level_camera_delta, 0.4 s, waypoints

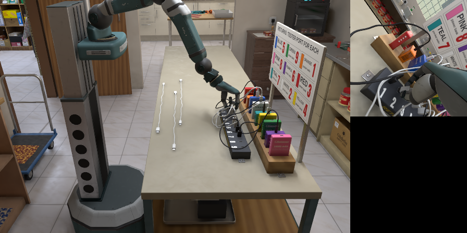R 248 576 1193, 7 96 -28, 99 -10 -9, 4, tips 16 34 124, 16 61 125, 7 45 63. Base. Camera 639, -1 45 89, 100 1 0

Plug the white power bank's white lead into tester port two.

R500500500500500500496t500511497i501488497m500500501 B500500500
